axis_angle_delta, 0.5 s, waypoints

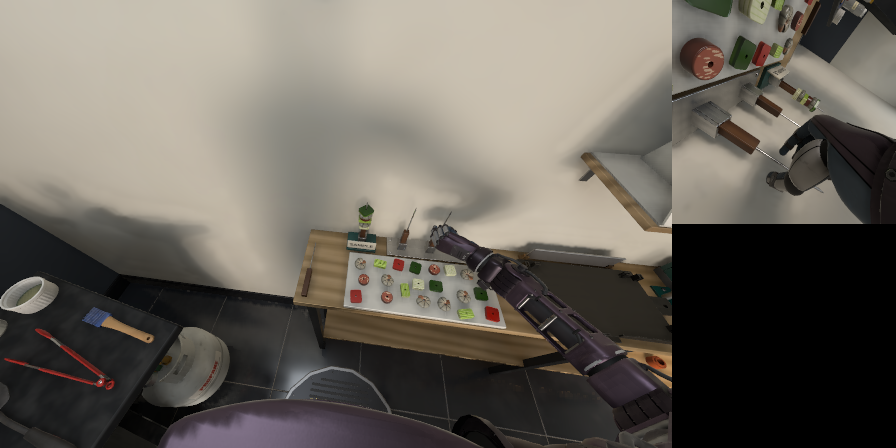R 549 -237 131, 98 3 -21, -3 100 -1, 15, tips 13 20 105, 13 59 105, 6 37 62, -8 34 55, -18 33 50. Base. Head 8 52. Camera 125 7 648, 61 9 -79, 14 -99 0

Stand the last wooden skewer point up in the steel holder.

position: -5.2 5.6 -0.7; rotation: 0.02 1.00 0.00 12.9; gripper: 1.9; thumb: 0.0 -0.2 0.0; index: 0.0 0.2 0.0; middle: 0.0 0.0 0.0; ring: 0.0 0.0 0.0; little: 0.0 0.0 0.0
base: 0.0 0.0 0.0
